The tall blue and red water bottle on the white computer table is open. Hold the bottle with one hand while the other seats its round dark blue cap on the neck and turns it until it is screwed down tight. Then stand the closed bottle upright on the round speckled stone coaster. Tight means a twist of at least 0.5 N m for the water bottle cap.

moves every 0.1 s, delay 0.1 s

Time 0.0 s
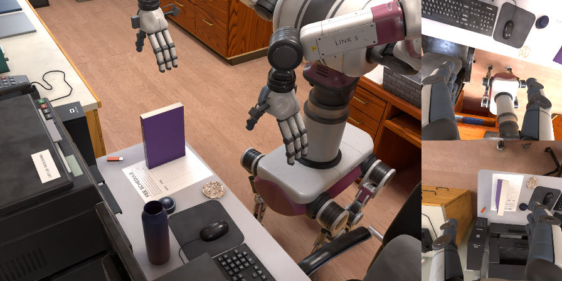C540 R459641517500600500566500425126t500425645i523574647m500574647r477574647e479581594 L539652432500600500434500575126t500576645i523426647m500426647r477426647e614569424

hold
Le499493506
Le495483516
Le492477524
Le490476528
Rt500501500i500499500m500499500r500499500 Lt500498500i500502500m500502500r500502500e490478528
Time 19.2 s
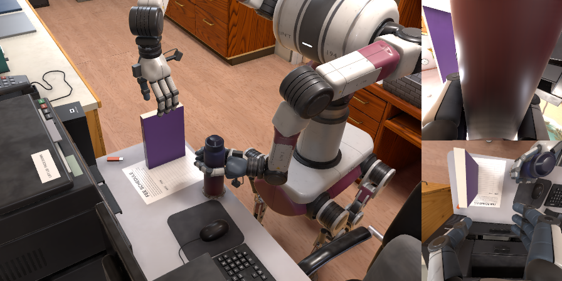C540 R464659482503600498567497426074t500453645i523545646m500546647r477545647e479583559 L494706473402501517483500402003t500513641i523492643m500492643r477493643e558628447

Lt500501500i500498500m500498500r500498500
Lt500502500i500498500m500498500r500497500
Lt500502500i500497500m500497500r500497500
Lt500515502i500482502m500482502r500482502
Lt500528502i500471502m500471502r500470502
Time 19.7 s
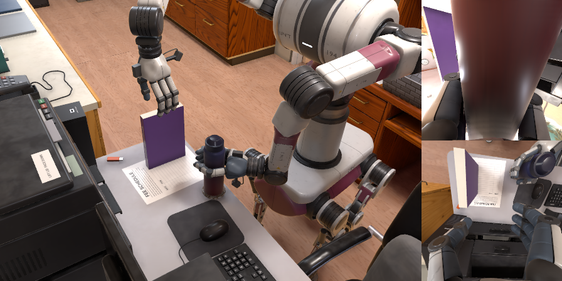C540 R464659482503600498567497426074t500453645i523545646m500546647r477545647e479583559 L494706473402501517483500402013t500518642i523488643m500488643r477487643e558628447

L500500500t500537501i500469502m500468502r500469502
Lt500521501i500481501m500481501r500482501
Lt500507501i500492501m500492501
hold
L501500500t500502500i500495500m500495500r500495500
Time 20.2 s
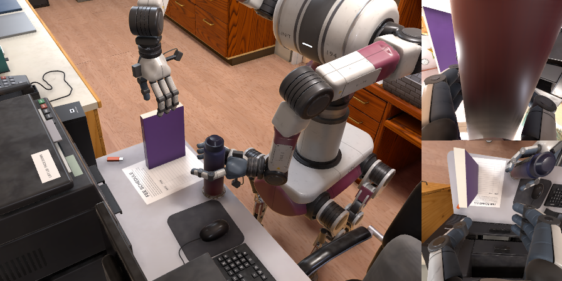C540 R464659482503600498567497426074t500453645i523545646m500546647r477545647e479583559 L494706473402501517483500402074t500548645i523456646m500456646r477457646e558629447

L507499499t500510500i500488500m500488500r500488500
L513499497
L517498496r500492500
L520497497
L526494496
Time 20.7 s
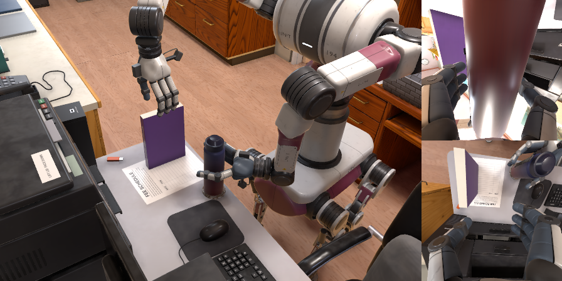C540 R464659482503600498567497426074t500453645i523545646m500546647r477545647e479583559 L500706472402501517483500401093t500556645i523445647m500445647r477445646e559628445

L532491494
L538488493e509493485
L539487494
L533489494
L523492496e510497487
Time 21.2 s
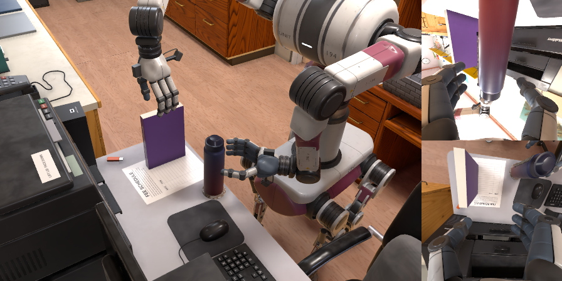C540 R464659482503600498567497426074t500453645i523545646m500546647r477545647e479583559 L518700469401501517483500401095t500557645i523445647m500445647r477445646e562624439

L512495498e509500489
hold
hold
hold
hold
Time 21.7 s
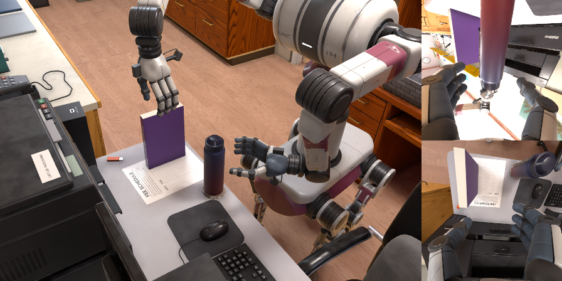C540 R464659482503600498567497426074t500453645i523545646m500546647r477545647e479583559 L522699468401501517483500401095t500557645i523445647m500445647r477445646e565623436

hold
hold
hold
hold
hold
